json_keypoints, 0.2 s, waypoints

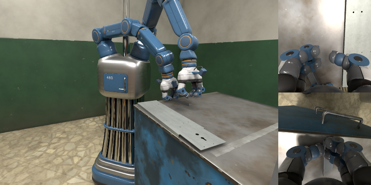R 280 392 15, -14 20 -97, -79 57 23, 0, tips 0 -11 108, 15 9 110, -15 10 112. L 428 485 82, 16 13 -98, 67 -75 1, 14, tips 0 19 108, 15 -17 109, -15 -17 109. Camera 1088 472 257, -92 -30 -26, -32 95 1
{"right": {"points": [296.4, 367.8, 131.9, 288.0, 386.2, 13.2, 272.3, 397.6, 17.7], "thumb": [0.0, -11.1, 107.7], "index": [15.2, 9.3, 110.3], "middle": [-15.3, 9.6, 111.9]}, "left": {"points": [408.9, 469.5, 199.1, 439.6, 472.4, 81.9, 416.9, 497.9, 81.6], "thumb": [0.0, 19.4, 107.9], "index": [15.2, -17.4, 109.1], "middle": [-15.5, -17.3, 109.0]}}

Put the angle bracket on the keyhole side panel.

{"right": {"points": [296.3, 367.9, 131.1, 288.1, 386.1, 12.3, 272.2, 397.4, 16.9], "thumb": [0.0, -2.4, 98.8], "index": [15.2, 2.0, 104.4], "middle": [-15.3, -0.4, 103.9]}, "left": {"points": [408.3, 468.3, 198.9, 439.9, 472.2, 81.9, 416.5, 498.2, 81.6], "thumb": [0.0, 19.3, 107.9], "index": [15.2, -18.7, 108.4], "middle": [-15.4, -16.7, 109.0]}}
